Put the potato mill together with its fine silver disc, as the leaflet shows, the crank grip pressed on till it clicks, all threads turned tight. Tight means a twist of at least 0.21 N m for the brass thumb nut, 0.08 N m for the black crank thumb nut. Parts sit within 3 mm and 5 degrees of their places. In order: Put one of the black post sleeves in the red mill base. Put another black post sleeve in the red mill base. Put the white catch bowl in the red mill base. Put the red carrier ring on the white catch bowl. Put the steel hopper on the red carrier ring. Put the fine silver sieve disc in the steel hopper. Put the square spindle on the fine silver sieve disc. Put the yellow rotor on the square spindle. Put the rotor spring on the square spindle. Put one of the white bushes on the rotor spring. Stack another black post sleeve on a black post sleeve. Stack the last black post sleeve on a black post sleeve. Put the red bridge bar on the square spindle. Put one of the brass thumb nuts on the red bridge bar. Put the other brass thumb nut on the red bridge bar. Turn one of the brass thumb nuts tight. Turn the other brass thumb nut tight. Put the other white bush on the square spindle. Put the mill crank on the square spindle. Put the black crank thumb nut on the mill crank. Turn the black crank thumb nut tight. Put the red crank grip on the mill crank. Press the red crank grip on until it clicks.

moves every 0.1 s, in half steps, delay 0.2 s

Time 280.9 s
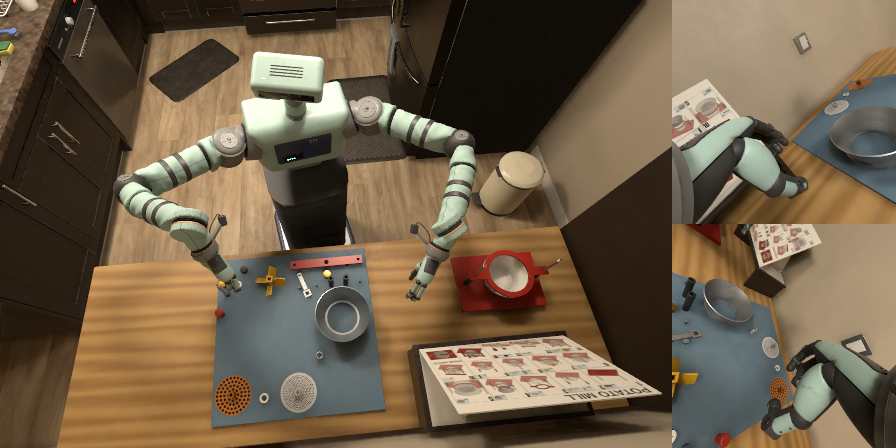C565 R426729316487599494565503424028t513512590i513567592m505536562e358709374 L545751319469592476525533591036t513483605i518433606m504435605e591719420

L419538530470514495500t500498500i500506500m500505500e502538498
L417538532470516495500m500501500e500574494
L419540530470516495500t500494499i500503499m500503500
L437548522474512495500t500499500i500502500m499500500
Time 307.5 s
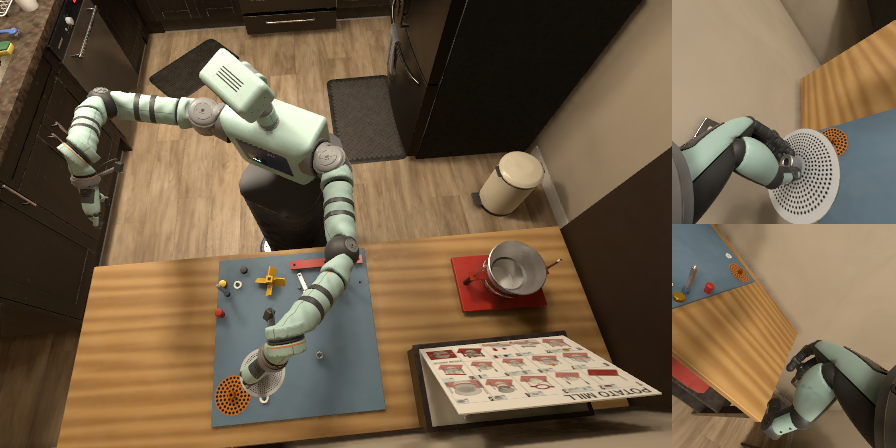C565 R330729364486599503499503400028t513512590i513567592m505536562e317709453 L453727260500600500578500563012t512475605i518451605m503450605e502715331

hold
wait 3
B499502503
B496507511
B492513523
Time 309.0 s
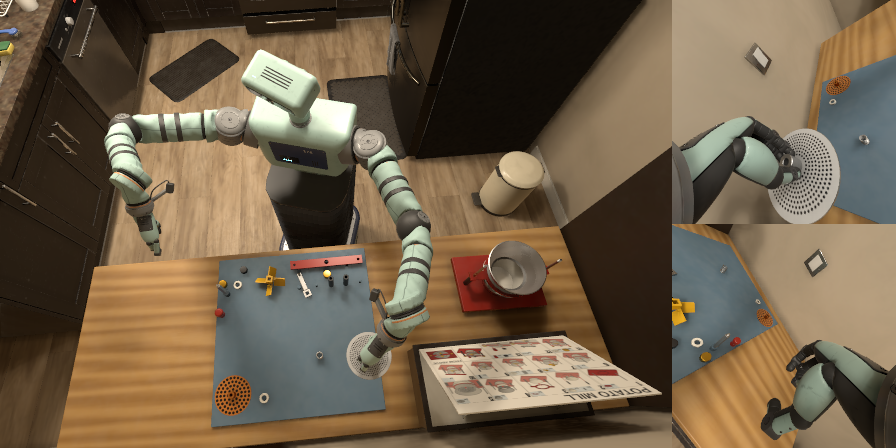C565 R391730338486599499530503405028t513512590i513567592m505536562e351709420 L541728277500600500554499584012t512475605i518451605m503450605e566716360

B472541573
B473539569
B475535563
B479530554
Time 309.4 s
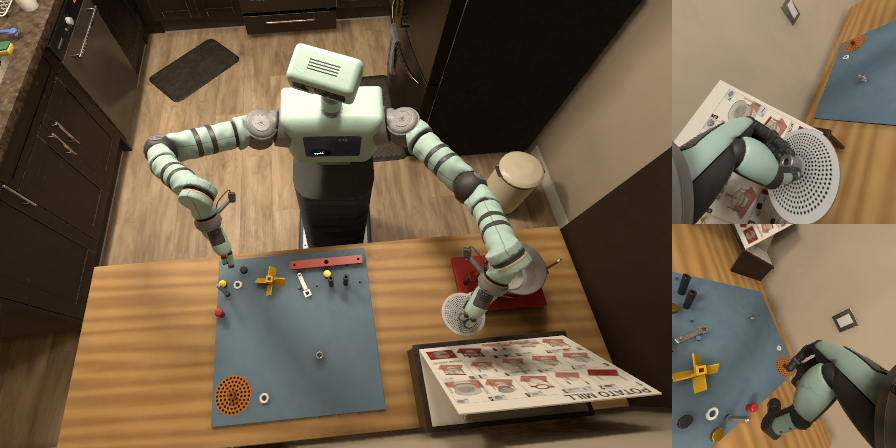C565 R440729333486599496551504414028t513512590i513567592m505536562e382709402 L599728306500600500534500594012t512475605i518451605m503450605e605716393

B483526545
B488520534
B492513522
B496506510
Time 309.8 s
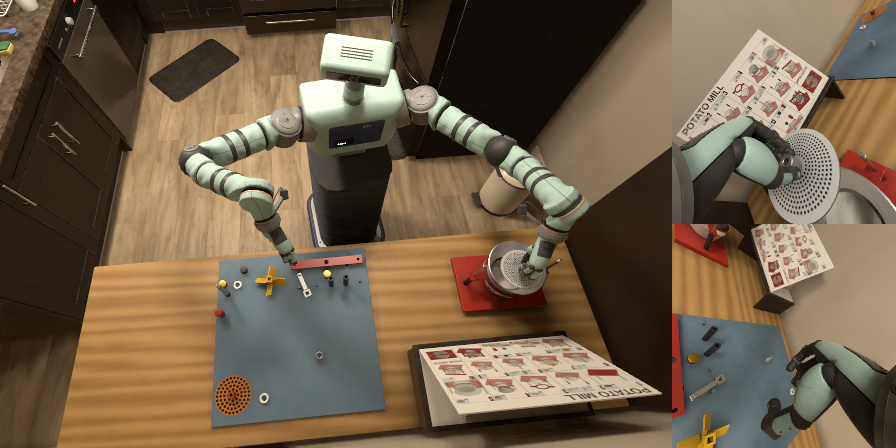C565 R470729335487599494562503422028t513512590i513567592m505536562e403709395 L631727332500600500520500598012t512475605i518451605m503450605e624716417

hold
hold
hold
hold
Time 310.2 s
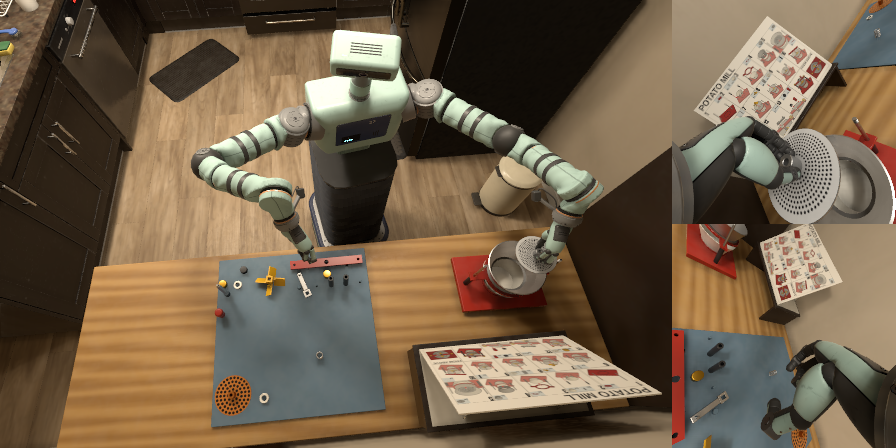C565 R473730335487599494564503423028t513512590i513567592m505536562e406709395 L634728334500600500519500598012t512475605i518451605m503450605e626716421

hold
hold
hold
hold
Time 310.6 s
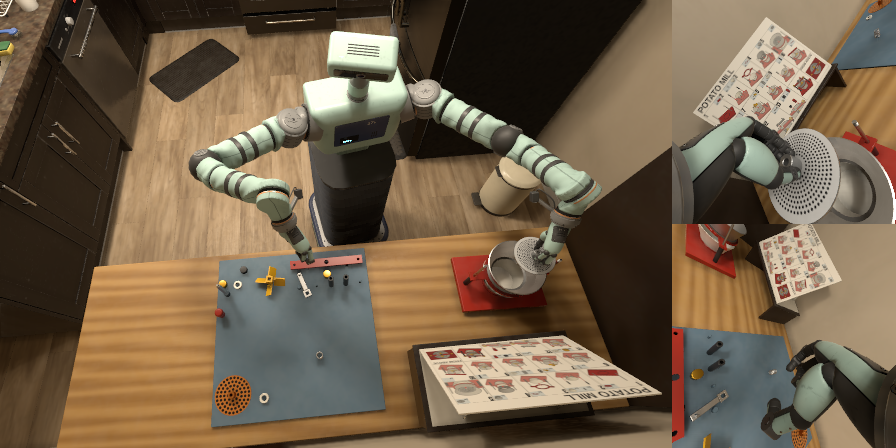C565 R473729335487599494564503423028t513512590i513567592m505536562e406709395 L635728335500600500519500598012t512475605i518451605m503450605e627716421

L498514506
L500534508t502488496m501503499
L500556506
L500572504500500502500
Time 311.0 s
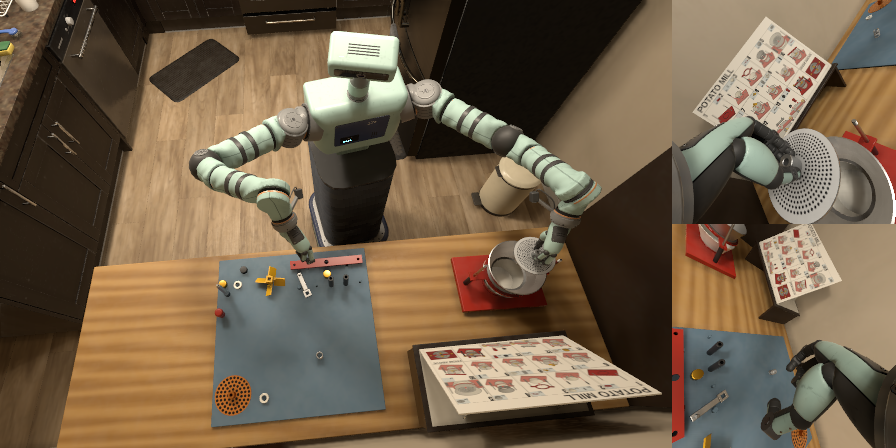C565 R473730335487599494564503423028t513512590i513567592m505536562e406709395 L634732335500600500519499598012t512475605i518451605m503450605e628719422

L498578504
L498580502502500502500
L498580502
L498578504
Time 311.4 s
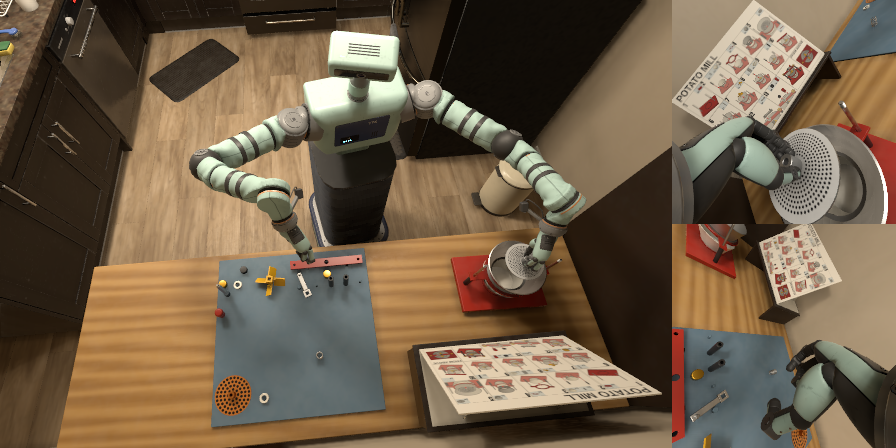C565 R473729335487599494564503423028t513512590i513567592m505536562e406709395 L634749335499600501519499598012t512475604i518451605m504449605e632729425

L498562504
L498544504
L498522502
hold
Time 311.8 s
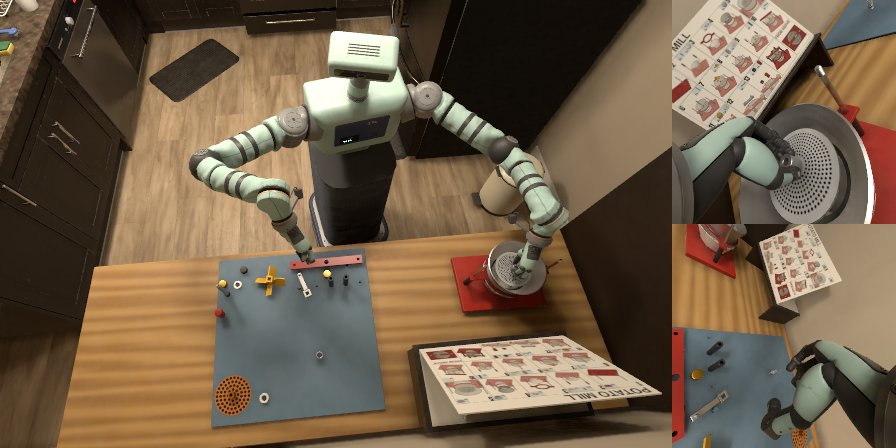C565 R473729335487599494564503423028t513512590i513567592m505536562e405709395 L634763335499600501519499598012t512475604i518451605m504449605e633737428

hold
hold
hold
hold
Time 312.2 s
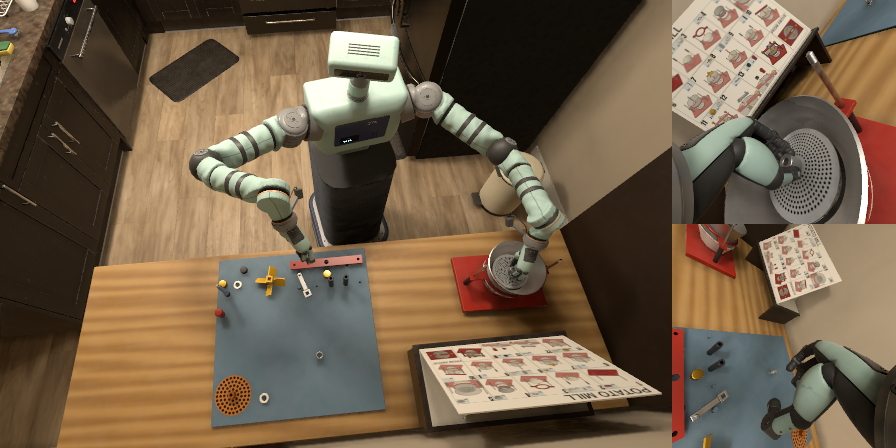C565 R473729335487599494564503423028t513512590i513567592m505536562e406709395 L634765335499600501519499598012t512475604i518451605m504449605e633738428

L500494504
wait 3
L502502502496500500500
L502510504494500498500
L502512504
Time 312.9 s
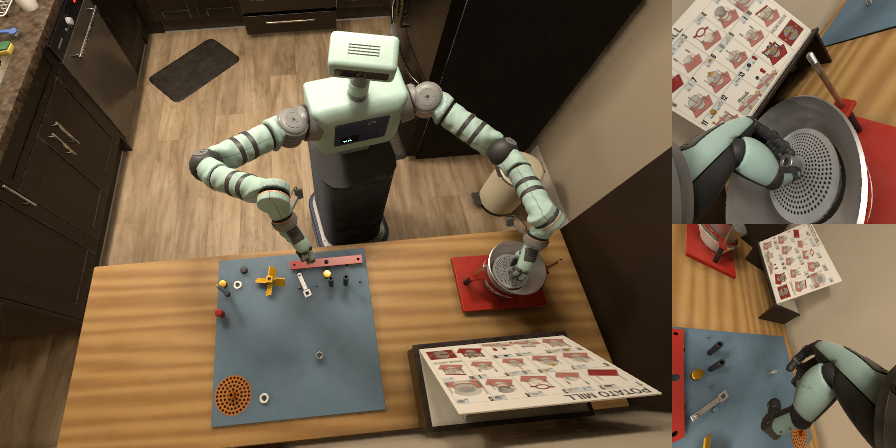C565 R473729335487599494564503423028t513512590i513567592m505536562e406709395 L635766335499600500519500598012t512475604i518451605m504449605e633738428

L500510504498500500500
L498508502
L500506502
L500506504
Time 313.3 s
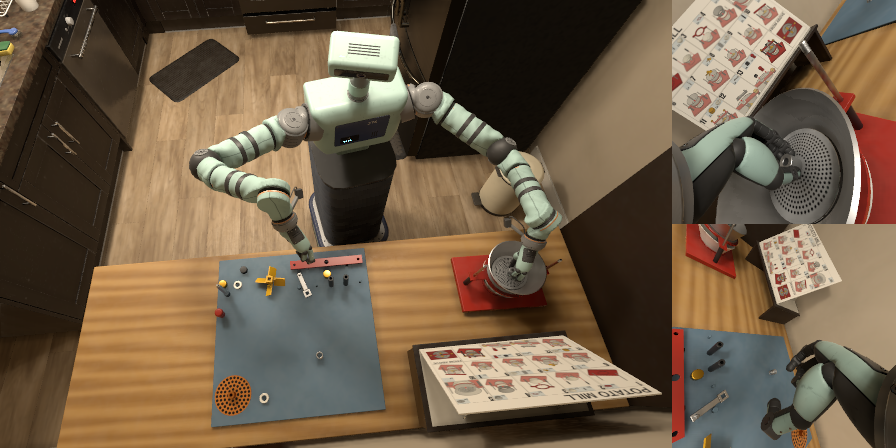C565 R473729335487599494564503423028t513512590i513567592m505536562e406709395 L635769335500600498519502598012t512475604i518451605m504449605e634741429

L498506504
hold
hold
L500496502
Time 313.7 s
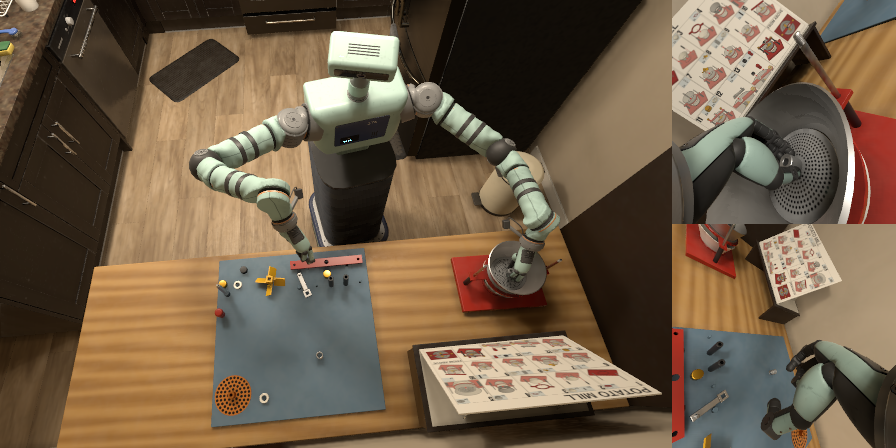C565 R473729335487599494564503423028t513512590i513567592m505536562e406709395 L635771335500600498519502598012t512475604i518451606m504449605e634741430

hold
Lt502491498i499506499m500503499
Lt501497499i500502499m500501499
Lt500501500i500499500m500499500
Lt500501500
Lt500502500i500498500m500498500
Lt500502500i500498500m500497500
Lt500505500i500492500m500494500
Lt500507500i500489500m500491500
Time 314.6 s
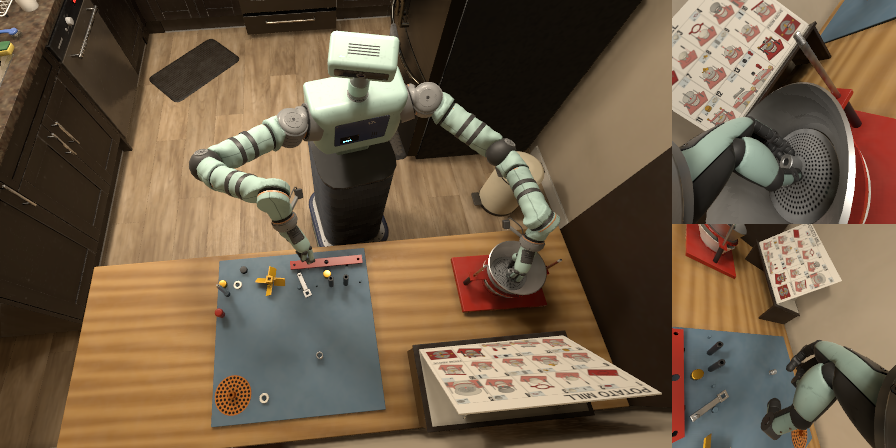C565 R473729335487599494564503423028t513512590i513567592m505536562e406709395 L635771335500600498519502598017t512478605i518448606m504447605e634741430

Lt500505500i500491500
hold
hold
hold
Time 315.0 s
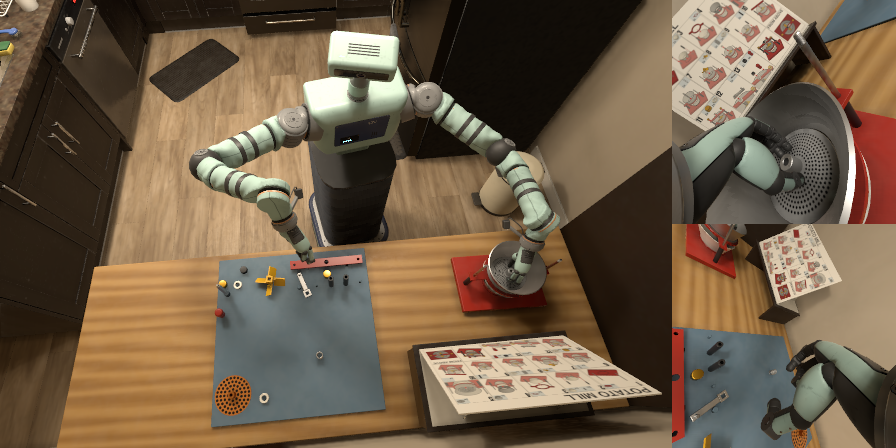C565 R473729335487599494564503423028t513512590i513567592m505536562e406709395 L635771335500600498519502598033t512483605i518437606m504438605e634741430

Lt501500500
L500480504
L500460504
L498436504
L498416502
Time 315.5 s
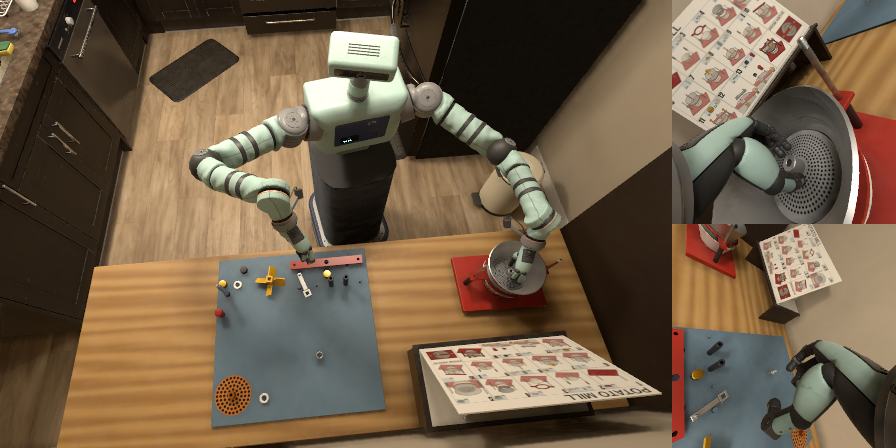C565 R473729335487599494564503423028t513512590i513567592m505536562e406709395 L635765335500600498519502598033t513483605i518437606m504438605e634740429

L498406502
L500406502
L500422502
L498442504
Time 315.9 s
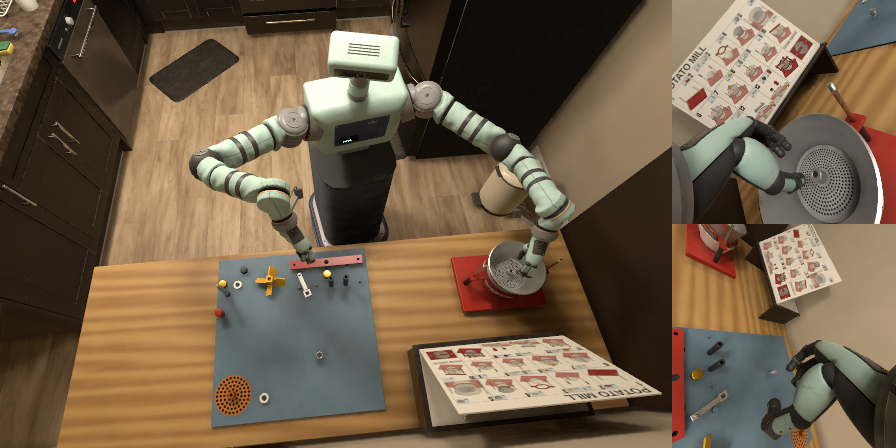C565 R473729335487599494564503423028t513512590i513567592m505536562e406709395 L635748335500600498519502598033t513483605i518437606m504438605e632730426

L500468504
hold
hold
hold
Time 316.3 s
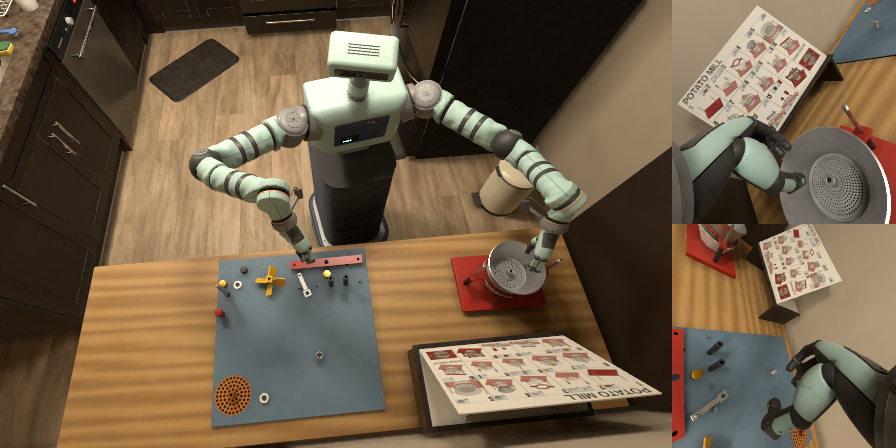C565 R473729335487599494564503423028t513512590i513567592m505536562e406709395 L635740335500600498519502598033t513483605i518437606m504438605e631725425

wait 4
Lt500501500i500499500m500501500
Lt500507501i499493501m500508495
Lt500516501i497483500m500519483
Lt500523499i495477498m501524467
Lt500521498i496481497m501517464
Lm501506476
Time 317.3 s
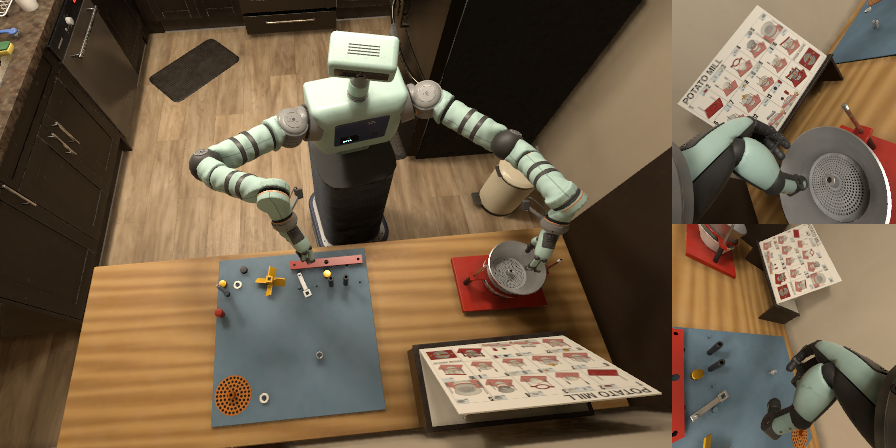C565 R473729335487599494564503423028t513512590i513567592m505536562e406709395 L635740335500600498519502598042t513493606i516426607m504452594e631725425

Lm500501491
Lm500500496
hold
hold
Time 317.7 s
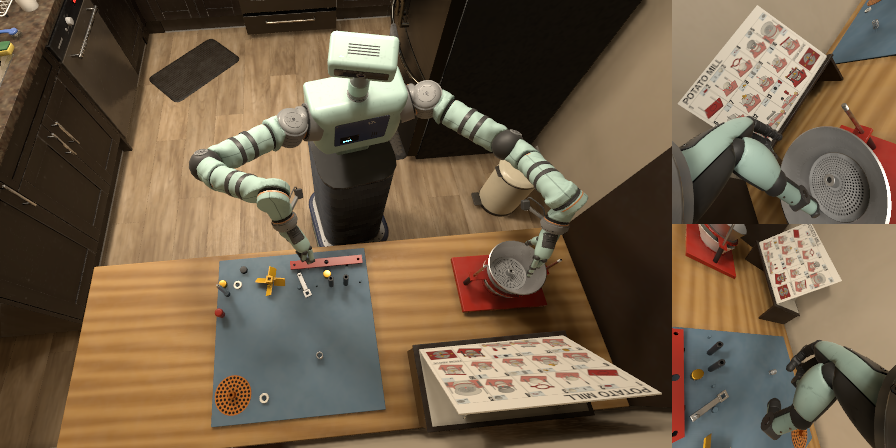C565 R473729335487599494564503423028t513512590i513567592m505536562e406709395 L635740335500600498519502598060t513510603i513411604m505463564e631725425

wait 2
B500500497
B500499490
B500499482
B501498474
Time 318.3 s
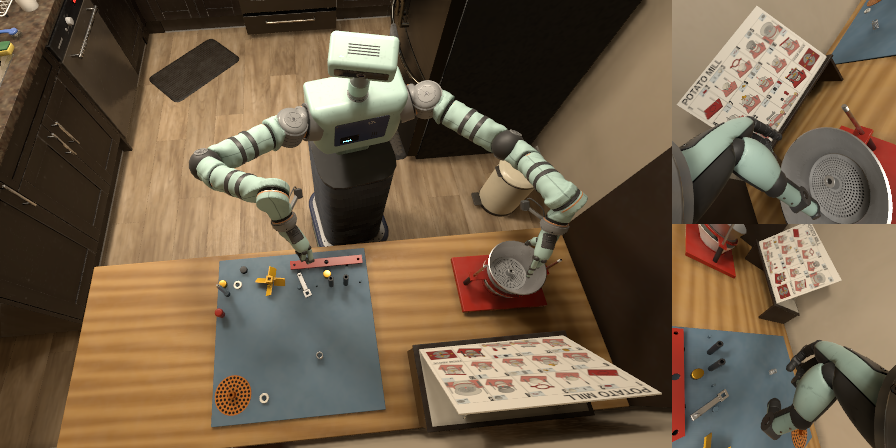C565 R470729336487599494562503422028t513512590i513567592m505536562e404709396 L632740333499600498521502598061t513511603i513411604m505463562e630725423

B501498466
B501497458
B501496451
B501496445
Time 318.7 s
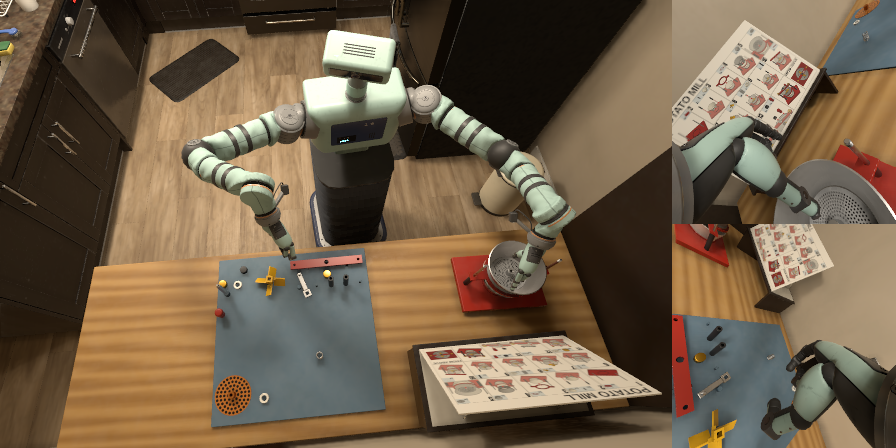C565 R456729340486599495554503416028t513512590i513567592m505536562e396709407 L617740321499600499530502595061t513511603i513411604m505463562e623725411

B501496440
B502495435
B502495429
L498498502 B502495426
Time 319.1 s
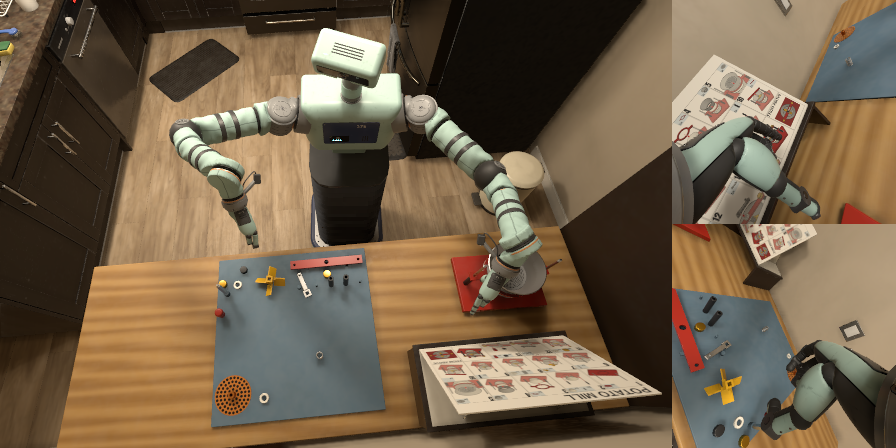C565 R427729354486599498536503407028t513512590i513567592m505536562e383709428 L580740302499600499549502587061t513511603i513411604m505463562e608725391

B501495423
B501494421
B502494419
B502494418
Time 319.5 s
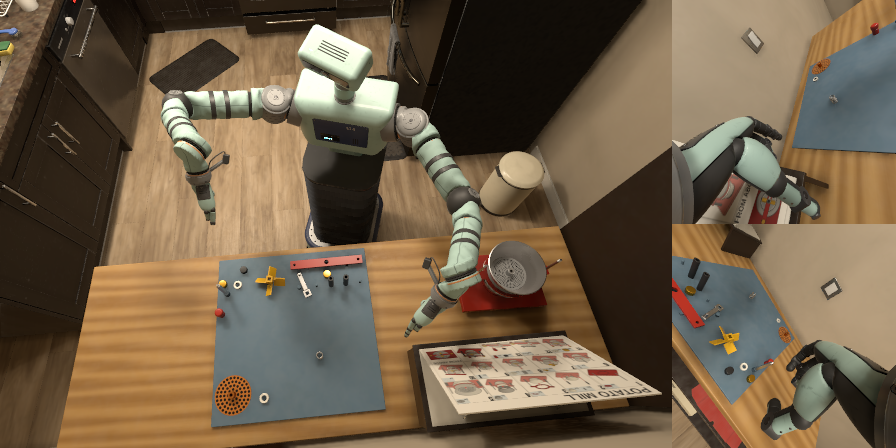C565 R401730373486599501515503401028t513512590i513567592m505536562e373709459 L540741290499600499566501575061t513511603i513411604m505463562e583725369

B502494419
B502494421
B501495423
B501495425
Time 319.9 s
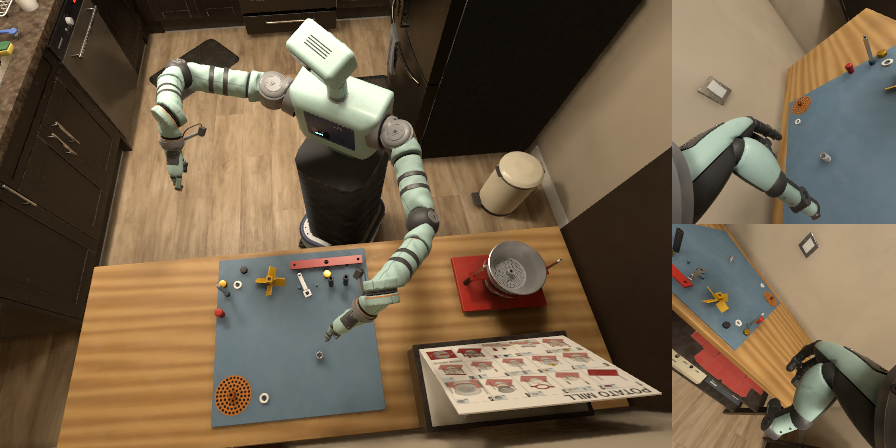C565 R376730402487599505490503401028t513512590i513567592m505536562e371709492 L490740288499600499583501556061t513511603i513411604m505463562e551725354

B502495429
B502495433
B501495438
B501496444
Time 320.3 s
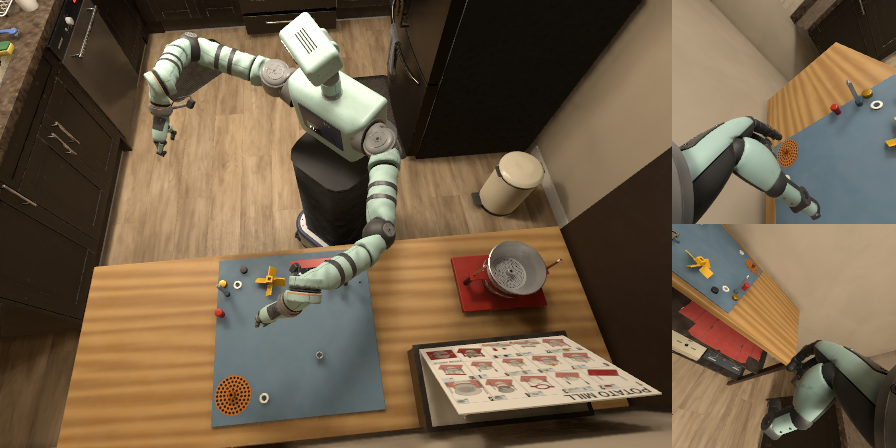C565 R360729436488599508466503406028t513512590i513567592m505536562e375709522 L443740298499600500594501534061t513511603i513411604m505463562e521725347

B501497451
B501497457
B501497465
B501498472
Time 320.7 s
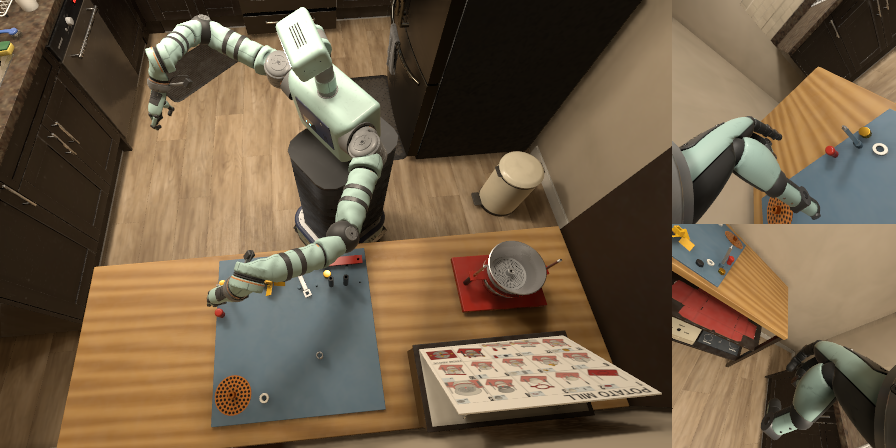C565 R355729456489599509454503411028t513512590i513567592m505536562e383709542 L418740308499600500598501522061t513511603i513411604m505463562e499725346

B500499480
B500499489
hold
hold
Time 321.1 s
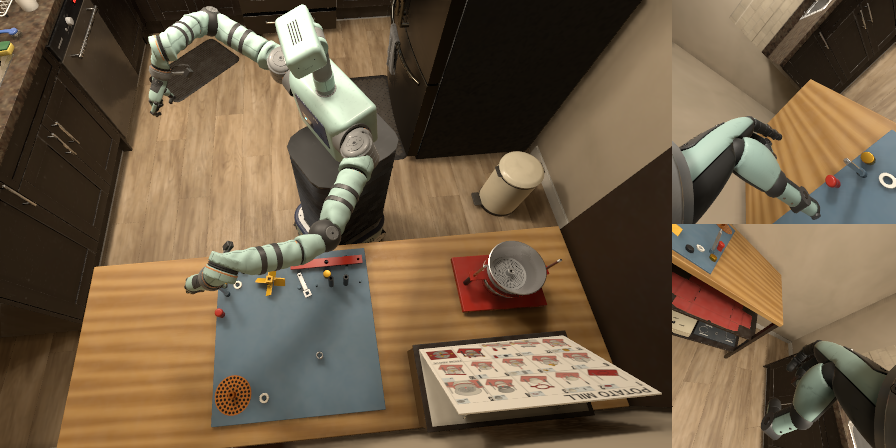C565 R353729466490599510449503414028t513512590i513567592m505536562e387709550 L407740314498600500599502515061t513511603i513411604m505463562e490725347

hold
hold
hold
hold
